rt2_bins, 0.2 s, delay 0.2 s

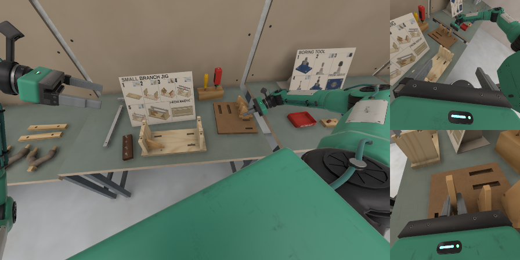R 528 -571 82, 33 75 -57, 91 -41 0, 11. L 511 78 448, -8 -85 -52, -98 -4 21, 110. Base. Camera 122 -35 677, 55 -26 -79, -43 -90 0

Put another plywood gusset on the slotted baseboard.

0 145 165 143 128 128 128 255 128 128 128 128 128 128 0 128 128 128
